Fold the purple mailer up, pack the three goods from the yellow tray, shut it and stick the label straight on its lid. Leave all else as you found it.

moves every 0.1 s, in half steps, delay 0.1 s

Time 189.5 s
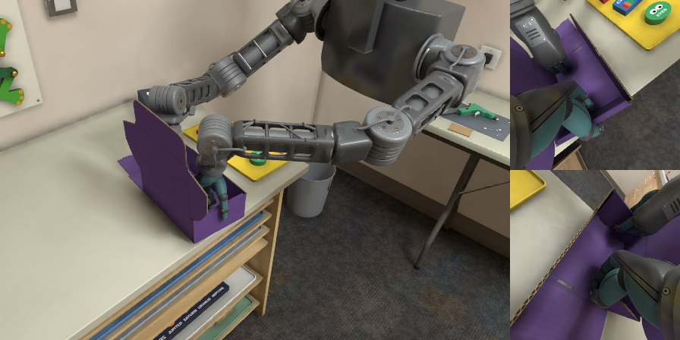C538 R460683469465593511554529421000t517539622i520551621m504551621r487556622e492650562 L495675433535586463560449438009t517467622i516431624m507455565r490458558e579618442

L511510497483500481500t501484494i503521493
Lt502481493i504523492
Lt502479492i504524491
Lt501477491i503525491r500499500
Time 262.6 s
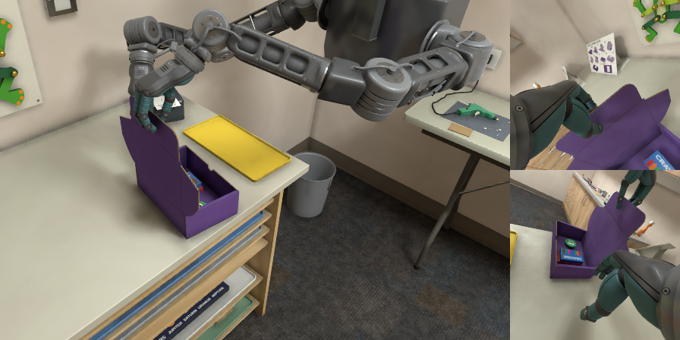C538 R444652499500600495510495401072t515503625i522590626m504590625r487591622e483636595 L458619444489599491584514553009t515467624i521442625m504444626r487444622e573594448

Lt500496500i500505500m500505500r500505500
Lt499496500i500505500
Lt499496500i500505500
L502500501499500502500t500499500i500502500r500503500
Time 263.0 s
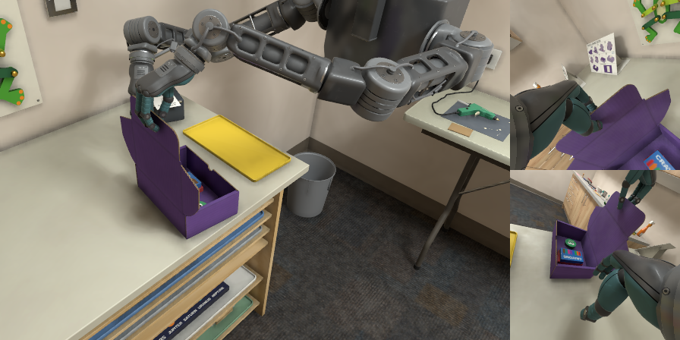C538 R444652499500600495510495401072t515503625i522590626m504590625r487591622e483636595 L458619444489599491584514553001t515463624i521447626m504449626r487449622e573594448

L511502509489500512500t501493497i500505497m500503498r500504500
L521504516480500523500t502485494i499509495m500505497
L528504520475500527500t502480492i499511495m500506497
L527506522476500530500t502482493r501504498
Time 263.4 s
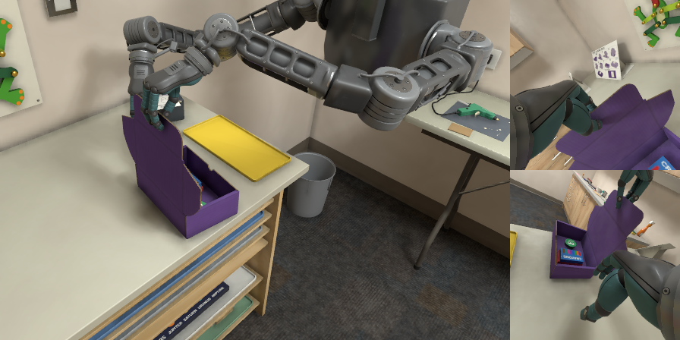C538 R444652499501600495510495401072t515503625i522590626m504590625r487591622e483636595 L461619446477595480581531550000t516462623i521448625m504450625r487451623e579598441

L524506523476500530500r501505497e537520468
L524510523476500530500
L523512520474500529500
L521514519474500529500
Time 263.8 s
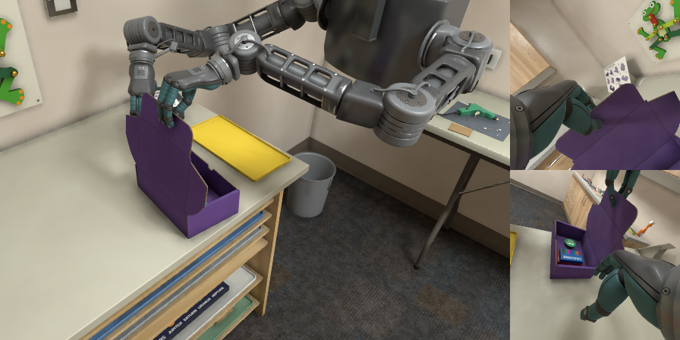C538 R444652499500600495510495401072t515503625i522590626m504590625r487591622e483636595 L466620450457583464572556542000t516461623i521448625m504450625r487452622e585603436

L519518515476498530500
L517522514476498530500e515530494
L514526512474500529500e510528499
L511532509474500529500e508532502
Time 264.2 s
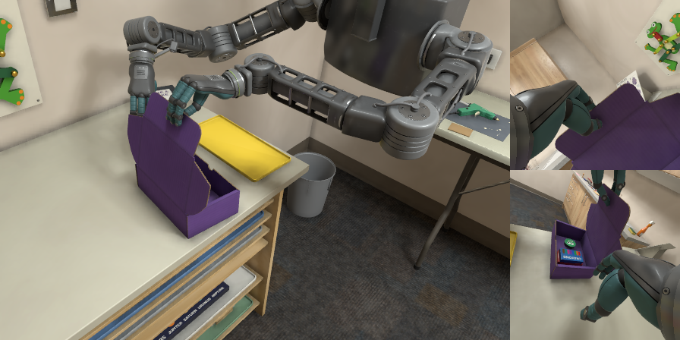C538 R444652499500600495510495401072t515503625i522590626m504590625r487591622e483636595 L469621452441564451557576530000t516461623i521447625m504450625r487451622e589608434

L508538507474498529500
L505542503475498527500t501484494i499512495
L503546502475498527500
L500550500477500528500
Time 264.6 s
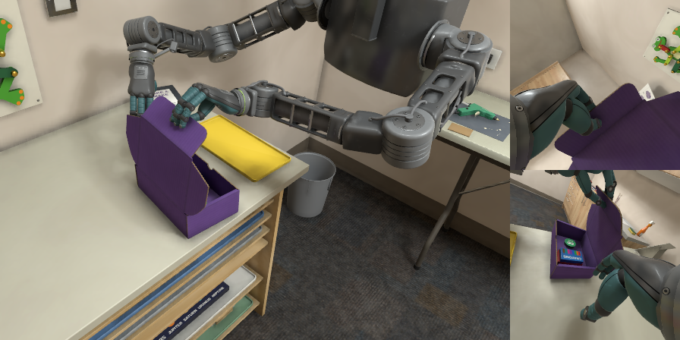C538 R444652499500600495510495401072t515503625i522590626m504590625r487591622e483636595 L470625454430540441540591515000t515460623i521447626m504449626r487451622e589615436

L496550495476500530500e486534524
L492548493474498529500e481532530
L488548489474498529500e474534538
L486550488478498527500t501487496i500509497m501505498r501503499e472534542
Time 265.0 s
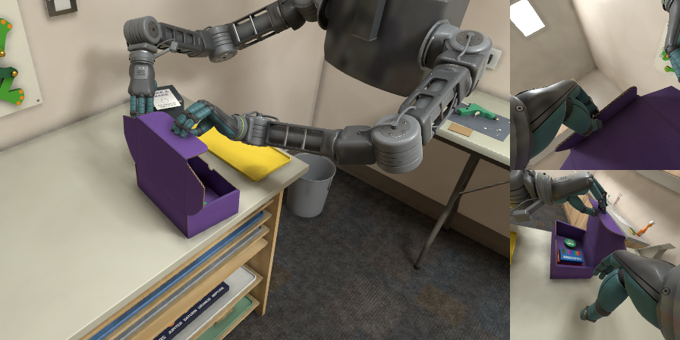C538 R444652499500600495510495401072t515503625i522590626m504590625r487591622e483636595 L469632453424513436519598498000t515462624i521447625m504449625r487452622e586622441

L489538491487500515500t500495499i500503499m500502499r500501500e481522530
Lt500501500i500500499m500500499r500499500
Lt500503500i499499499m500500499r500498499
Lt500505500i499498499m500498499r500498499
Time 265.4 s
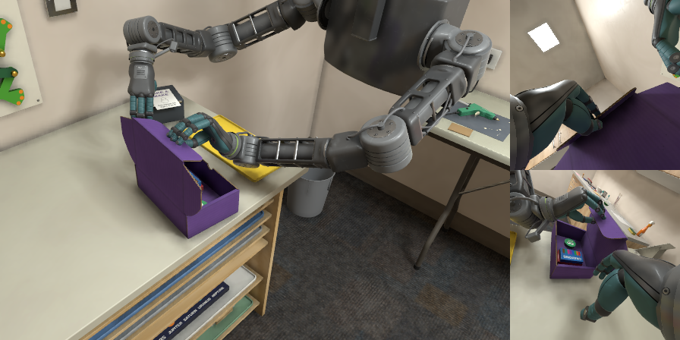C538 R444652499500600495510495401072t515503625i522590626m504590625r487591622e483636595 L468636452423503436511599491006t516464624i521442626m503444627r486448623e584625445

L497506498501498498500t500517500i500485499m500485499r501477499
Li500484498m500483498r501473499
Lt500509500i501484498m501485498r502484498
Li500491498m502489498r501496499
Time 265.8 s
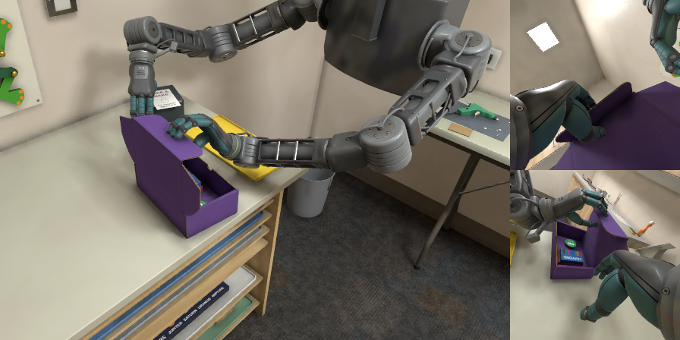C538 R444652499500600495510495401072t515503625i522590626m504590625r487591622e483636595 L468637452424503436511599491039t515479624i521424624m503426625r487424621e584625445

Li501496499r500502500
L500498500502500497500i500501500r500502501
L508480507514500483500i501503501m500504501
L518460513527498469500i500505501m499507501r500503500
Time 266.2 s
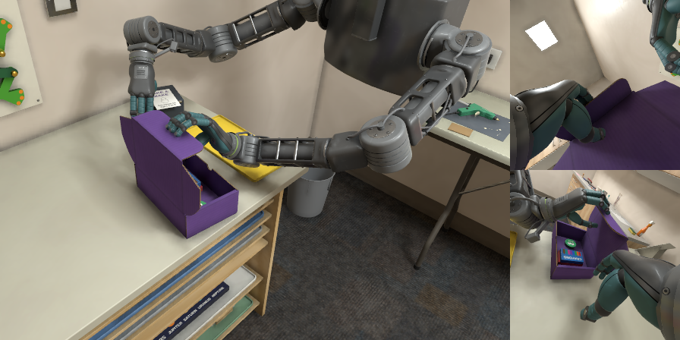C538 R444652499500600495510495401072t515503625i522590626m504590625r487591622e483636595 L468636452424509436516599495043t516479624i521420624m505421624r487425622e585624443

L525448517533500461500i500506501m499506501r500503500e534462452
L524448518534500460500t500499500i500499501m500498501r500501500e526460462
L527448518534500460500t500492499i500502500m500499500e520458468
L533446514534500460500t499502500i500502500m500501500r500498500e518456471
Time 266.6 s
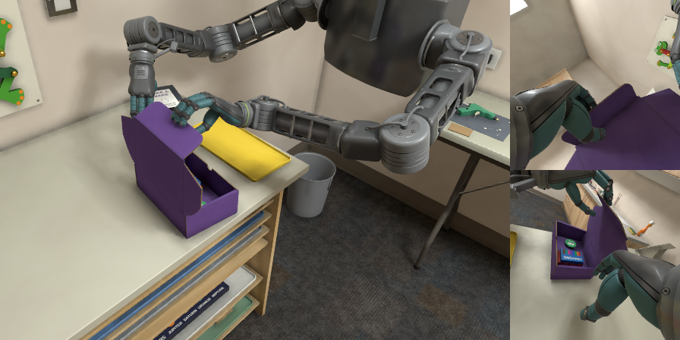C538 R444652499500600495510495401072t515503625i522590626m504590625r487591622e483636595 L474626456432544442542589518038t516477624i521423625m504424625r488428622e591616435

L546444508534500460500
L550446505531500462500
L535466504521500475500t500502500
L515486502
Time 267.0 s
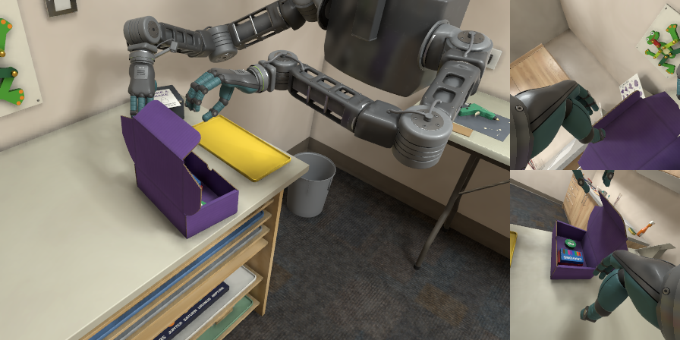C538 R444652499500600495510495401072t515503625i522590626m504590625r487591622e483636595 L483617458445570454562571534039t515480624i521426625m504426625r487426622e595609430

L502500501501500498500
hold
hold
hold
R492476486497512494500t500510500i499490500m500488500r500489500 L503510463516504493500
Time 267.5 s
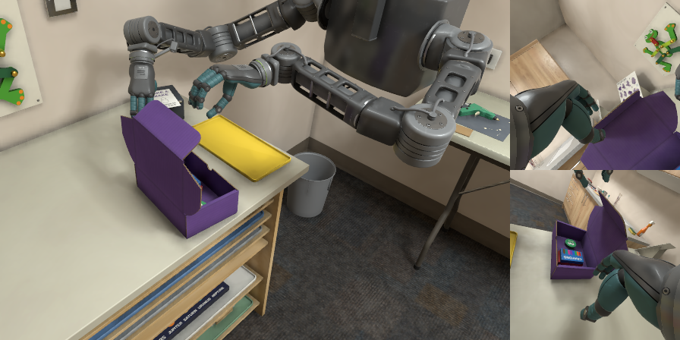C538 R444652499500600495510495401072t515503625i522590626m504590625r487591622e483636595 L483617458446571454562570535039t515480624i521426625m504426625r487426622e595608430

R485450473494526487500t500511500 L505518427532508484500e554494469
R481436464492534486500t500510500i500490500m500488500r500489500 L508520401540510479500e566488464
R481440464492534486500t500509500 L508516405540512479500e558486471
R482446471493534484500t500502500i500495500m500495500r500495500 L507520410539512481500e550488477
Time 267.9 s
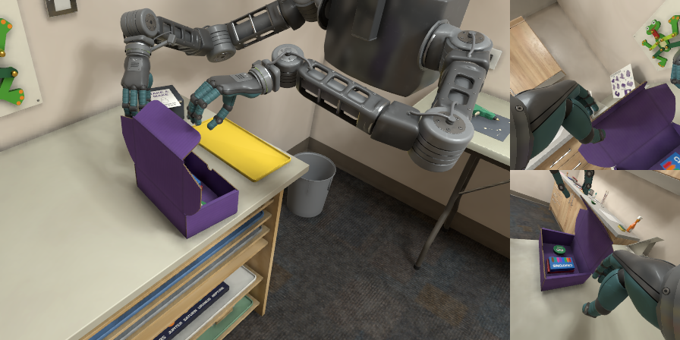C538 R441643493507599491492491401049t515514625i521579626m504577626r487579622e481633589 L484621444453584473572554544039t515480624i521426625m504426625r487426622e606607424

R484454472493534484500t500502500i500495500 L507520410540510481500
R483464470494534485500i500498499 L507520407540510481500
R483472465494534487500t500507499i500496499m500498499 L507520407540510479500
R481478464492532486500t500502500i500498500m500499500 L507522407540510479500
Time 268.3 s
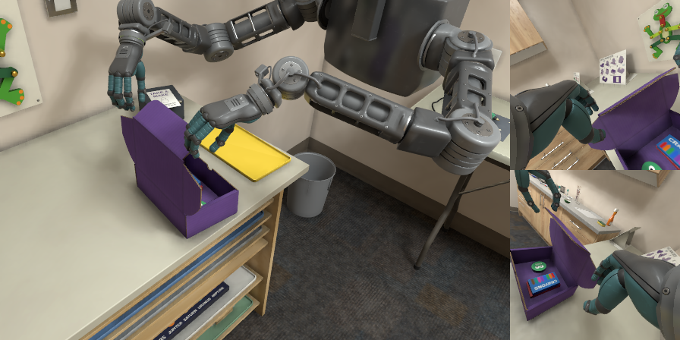C538 R438634487515598484467489406042t515517625i521575625m504574625r487575622e480631584 L486626427464593502581530550039t515480624i521426625m504426625r487426622e612604421

R480480463492532486500t500505499i500496500m500499500 L506520416538510482500
R480486466494534485500t500499500i500501500m500501500 L505514447524508490500
R483488470494532487500 L502506480509504496500
R489494482496520491500
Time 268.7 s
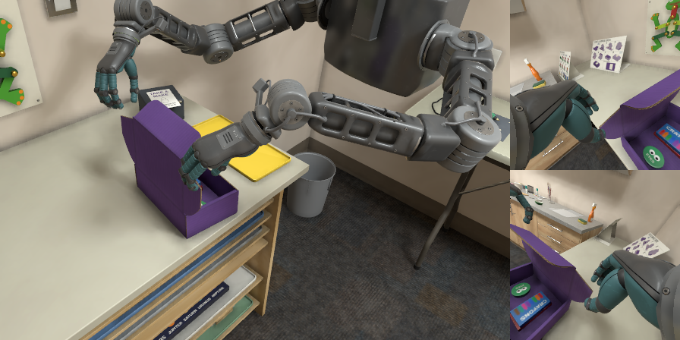C538 R434630479519595475445489417037t515521624i521572625m504573625r487575622e480630578 L488629414475594524586511549039t515480624i521426625m504426625r487426622e610604422

hold
hold
R500502500
hold
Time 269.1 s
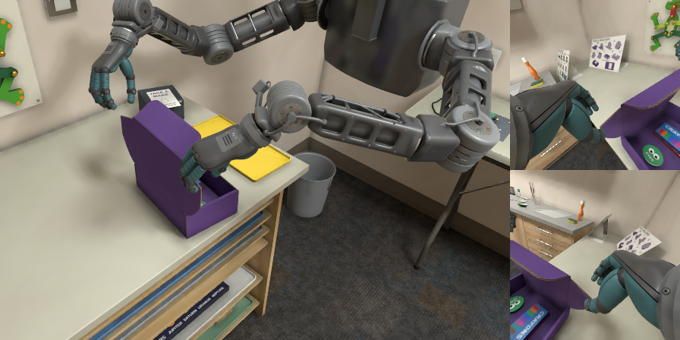C538 R433629477520594472440490421039t515520624i521574625m504574625r487575622e480630577 L488629414475594524586511549039t515480624i521426625m504426625r487426622e610604422

hold
R501516494 L494514503
R503530490 L489530507
R507540488 L487540511501500498500
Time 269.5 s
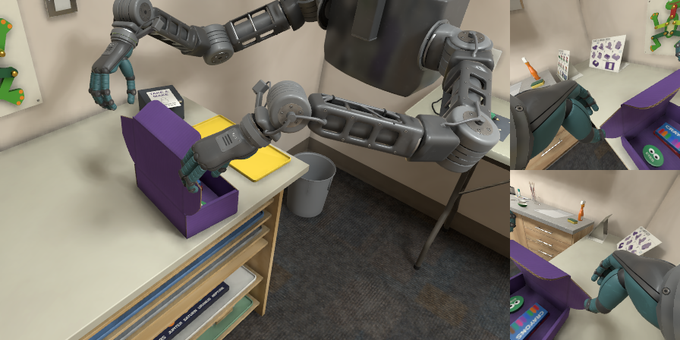C538 R433631477520594472440490421039t515520624i521574625m504574625r487575622e481631577 L487630414475594524586511549039t515480624i521426625m504426625r487426622e609605423

R507538488500502500500 L488538509
R507538488 L488538509
R507534488 L491536508e494508503
R506524494 L494524506
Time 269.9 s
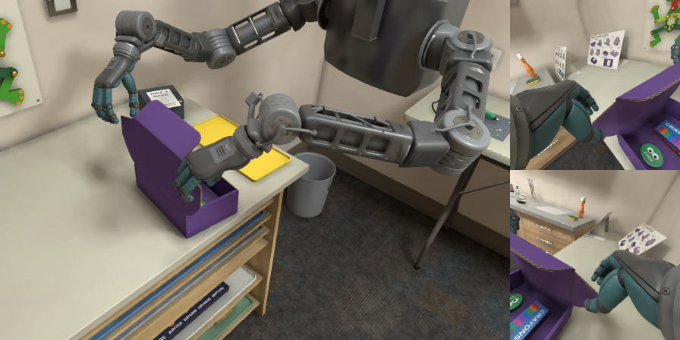C538 R434639474520594472439490421039t515520624i521574625m504574625r487575622e483634577 L484638416476594524586510549039t515480624i521426625m504426625r487426622e607608424

hold
R498500499500500500500
Rt500505500i500496500m500495500r500494500 Lt500495500i500505500m500505500r500506500
hold
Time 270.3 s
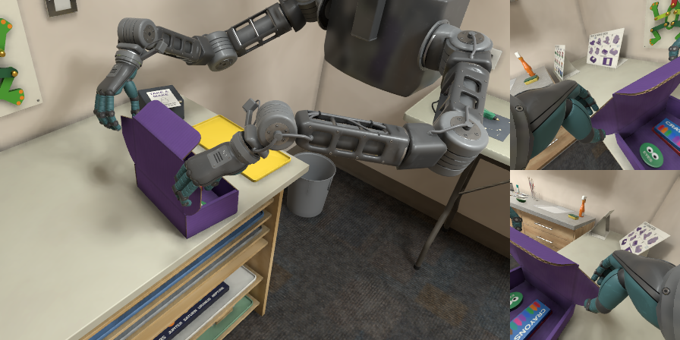C538 R435641474520594472439490421039t515520624i521574625m504574625r487575622e483635577 L484640417476594524586510549039t515480624i521426625m504427625r487426622e607608424

Rt500505500i500496500m500495500r500494500 Li500505500m500505500r500506500
Rt500504500i500496500m500495500r500494500 Lt500496500i500504500m500505500r500506500
Rt500504500i500496500m500495500r500494500 Lt500496500i500504500m500505500r500506500
Rt499504500i500496500m500495500r500494500 Lt500496500i500505500m500505500r500506500
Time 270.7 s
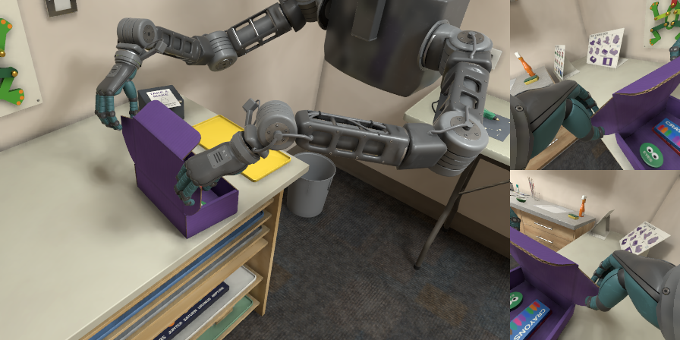C538 R435641474520594472439490421026t516526624i521568625m504566625r487566622e483635577 L484640417476594524586510549026t515474624i521433625m504434625r487435622e607608424

Rt499504500i500496500m500495500r500494500 Lt500496500i500505500m500505500r500506500
Rt500504500i500496500m500495500r500494500 Lt500496500i500505500m500505500r500506500
Rt500504500i500496500m500495500r500494499 Lt500496500i500505500m500505500r500506499
Rt500504500i500496500m500495500r500494499 Lt500496500i500505500m500505500r500506499
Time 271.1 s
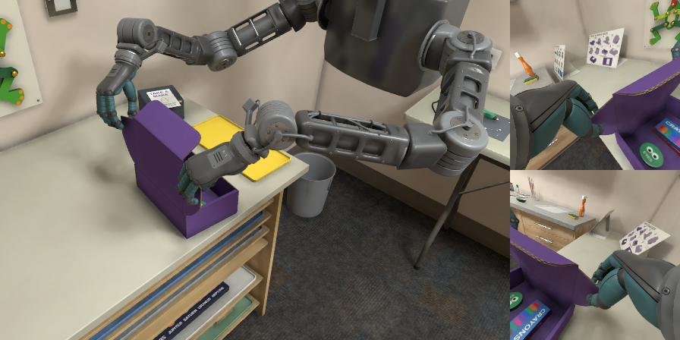C538 R435641474520594472439490421015t515531624i521563625m504560625r487558622e483635577 L484640417476594524586510549015t515469624i521439625m504440625r487442622e607608424

Rt500504500i500496500m500495500r500494500 Lt500496500i500505500m500505500r500506500
Rt500505500i500496500m500495500r500495500 Lt500495500i500505500m500505500
Rt500505500i500495500m500495500 Lt500495500i500505500m500505500
Rt500505500i500495500m500496500 Lt500495500i500506500m500504500
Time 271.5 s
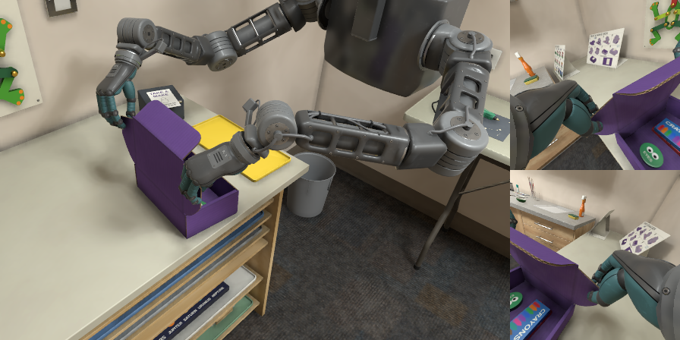C538 R435641474520594472439490421005t515536624i521558625m504554625r487551622e483635577 L484640417476594524586510549004t515464624i521445626m504446625r487449622e607608424

Rt500505500i500495500 Lt500495500i500500499
Rt500500499m500499500 Lt501488495i499508496m500503498r500504500
Rt501513495i499493497m500496498r500497500 Lt503476489i499515493m500506496
Rt503526488i499487493m500492495 Lt504468482i498521490m501509494
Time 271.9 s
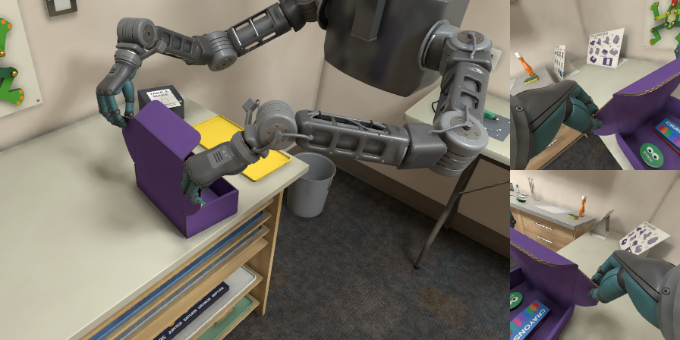C538 R435641474520594472439490421000t515538625i521555626m504552626r487551621e483635577 L484640417476594524586510549000t516461624i521446625m504449625r487451622e607608424

R502500501501502498500t504535482i499482490m501490494 L500500500500498500500t504469484
R503500502502512497500t504533483i499482491 L502500504504488498500i497521490m501510495
R507500504504522493500 L505500507507478495500i497521490
R510500506503526490500t504531484m500489494 L507500508510472494500
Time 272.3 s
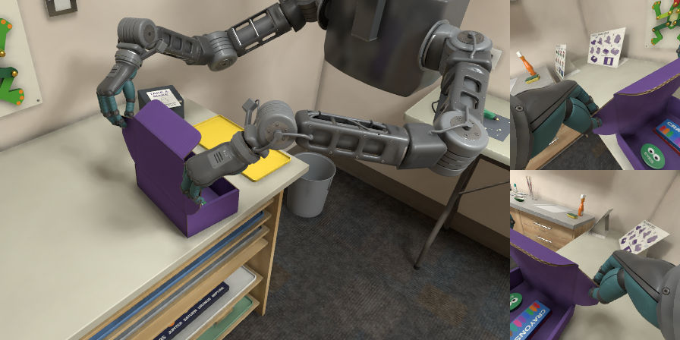C538 R435641474520594472435492425000t515541624i519554625m505552625r487548621e483635577 L484641417475594524584508554000t516459623i521447625m505449625r487453622e607608424

R510500506504528489500e499500506 L507500508510472494500
R511500504504530489500 L506500510510472494500
R511500504506530490500 L505500512508472493500
R511500504506528490500 L507500511510472494500
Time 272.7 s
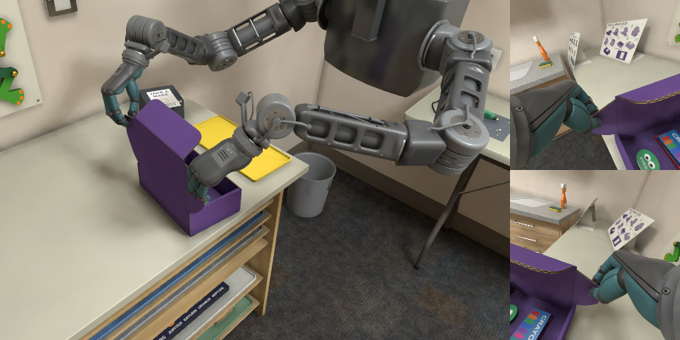C538 R437641475521593471420499439000t515541624i520554625m504553625r487548621e483636578 L486641418474593525571501570000t515460623i521447625m504448625r487453622e607607424

R512500502504528489500 L506500513510472494500
R514502503504528489500m501487493r502495497 L506502515510470494500m501512493
R517504503504528489500 L505502516510470494500
R521504503502528488500 L504502521512472495500
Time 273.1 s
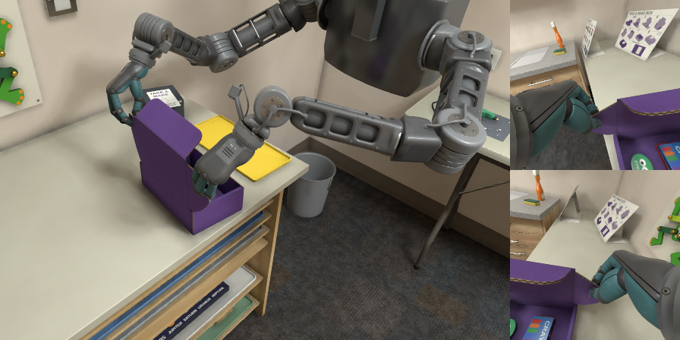C538 R439641477521593470410507457000t514541624i520553624m504553625r487549622e484636576 L487641420472593526555493583000t514459623i521448625m506447625r487453622e605607424

R524504502502530488500 L504502525511472497500e488496505
R525506500502530488500 L503504527511472497500i499518491m497514492e485494506
R527508497502528488500t503524489i500487495m501491496r500498499 L502504529511472497500t505477490i499514494m497512494
R535510495500528488500t500509497i500495498m500498499r500501500 L499506538512472500500t502492497i500505498m498504498
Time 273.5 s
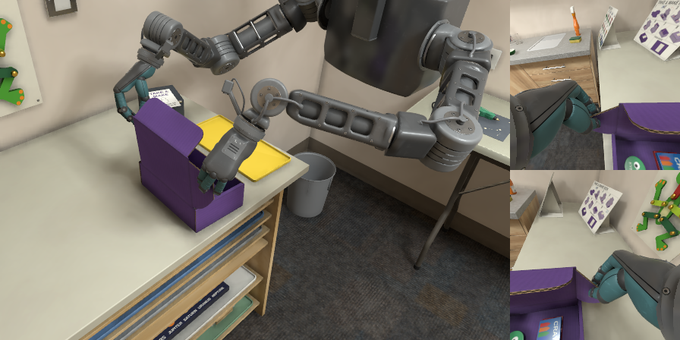C538 R443641477521592466404514477000t515541624i520554625m504551624r488546620e485637574 L489641423469592526536486592000t513459623i520448625m508446625r487453622e603606425

R544512491495526488500t499499500i500500499m500502501r500503501 L495510550512474502500t500501500i500499500m501499500r500499500
R558518482490524490500t499497499i500502499m500504500r500505501 L489514565511476509500t501504500i501497500m502497500r500496500
R561522477487520495500t498496499i500502499m500507500r500507501 L484518569507480516500t501506500i500495499m501495500r499491501
R555526485483512506500t497496499i501501499m500508500r500508500 L492522560496488519500t501507501i500496499m500496500r499486501
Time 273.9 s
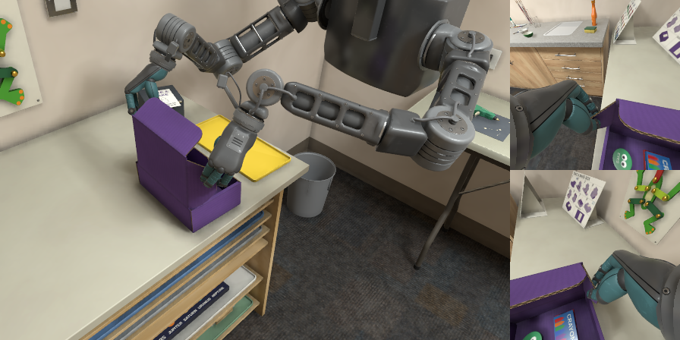C538 R449642476520589459402519494005t518537625i519560625m504553625r488549621e488641573 L489641430463589526520481596003t513461623i520443626m508443626r488455620e601608426

R543528497479504516500t496497500i501499500r499509500 L506524542487496523500t500504500i501497499m498498499r500487500
R536530506478498519500t495498500i502495499r499508501 L513526535483500525500m497501499r501492500e530524492
R532530509479496520500t496501500i503496499r499502501 L515528531482502524500t498500500i501503499r500497500e530522492
R528530507478496522500t498507498i503493498m500498500r500498501 L513528526480502523500t498497500i501503499m498500500r500503500
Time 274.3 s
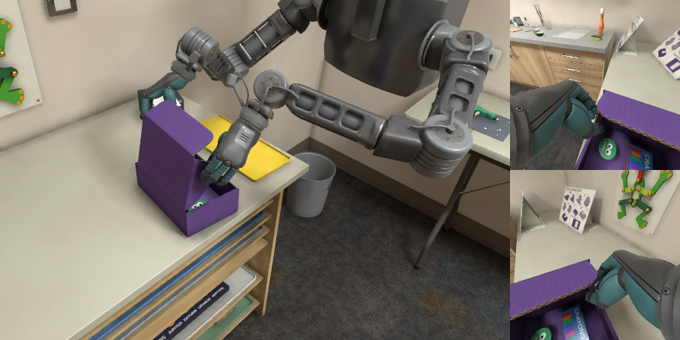C538 R457646476507583445400507499018t517532624i518569626m504561625r488560621e495651582 L489645438446583514515492599019t517470624i520434626m506439625r488438621e605613426

R527532506478496522500t499513496i502489497m500496499 L514530524480504523500t499489497i501508498m499502499r500504500
R526532508480496523500t499518494i501484496m500495498r500499500 L514532524482504524500t499481494i500513497m499504498
R525534509480496523500t500520492i501481495m500495498e532522562 L515532522482504524500t500479492i500516495m500505497
R523536508480494523500i501480495 L513534521480506523500t500481493i500518495m500504498
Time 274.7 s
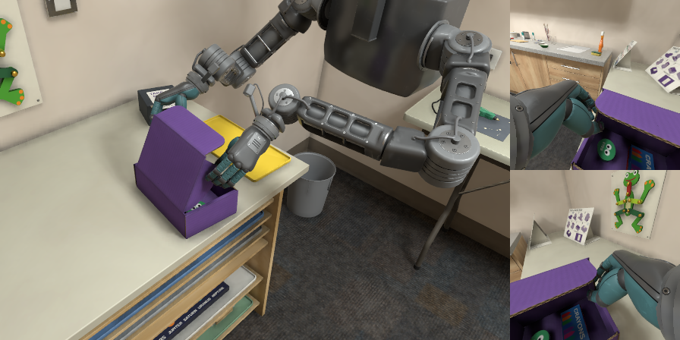C538 R460650479493574434400490500008t518541622i520572626m504556623r487557622e501657594 L492650441433574502514509599011t517462623i520431626m504442624r488442621e610619426

R522538506480494523500t500514494 L511536522480506523500t500487495
R520540505481494521500t499511496i500481495 L509538521481506521500
R519540504479494520500t498510496 L508540518481506521500t499490496e511530509
R517540503478494522500t498509497i500482496m501498499 L507540516481506521500t499491497i501518496e510528510
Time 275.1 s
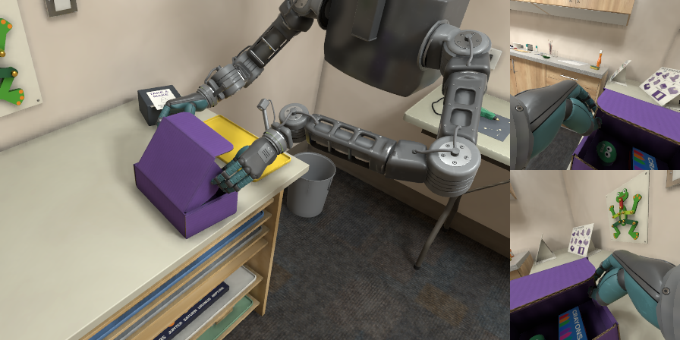C538 R462656481481562424404474502006t518543621i520572626m504557624r487558622e510661604 L495655443422562492511526596006t518458622i520430626m504443623r488442621e614626427

R516538504481494521500t498507497i501483496 L507538516481506521500t499493497i501517496m500501500e509530512
R509530508488494516500t498506498i501484497 L508530509487506515500t499494498i501516496e509522508
R504520509t498505498i501484496m500498499 L510520503t498496498i500514496
R502510505499496502500i500485496 L504510500499504502500t498498499m500500501
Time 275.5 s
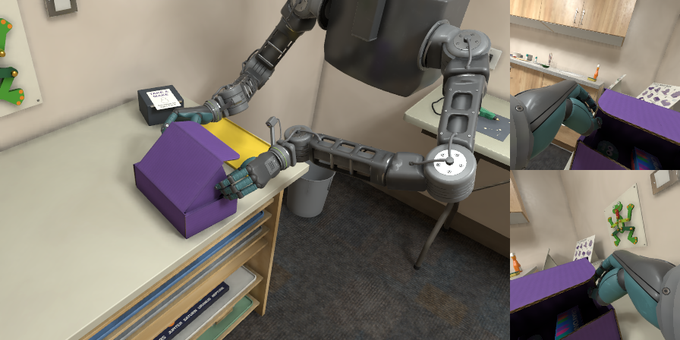C538 R463661483474550417408461505006t518542622i521571626m504557624r487558622e517665609 L497660444414549486507538592007t518458622i521431626m504443623r488442621e616630428

Rt498504499i500488497 L502506501t498498499i500512497m500498501
Ri500490498m500500501
Lt499495499m500499500
Rt498504498 Lt499493498
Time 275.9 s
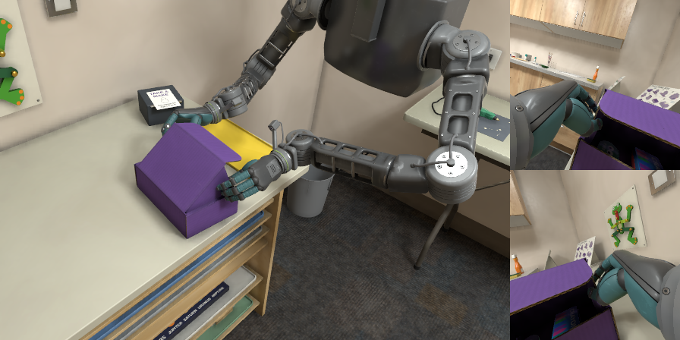C538 R463662483475549417408461505006t518541622i521569626m504557624r487558622e518665609 L497661443414549487507538592009t517461623i521432626m504442624r488442621e616631428

R503504499500498500500t498502499i500492498 Li500512497m500501499
Rt498500500i500493499m500501500
Rt498499500 Lt499495498i500511497
Rt498500500m500502500 Lt499496498i500508498
Ri500494499 Lt500499499i500503499
Rt499501500 L501502503t500501500i500499500m500499500r500499500
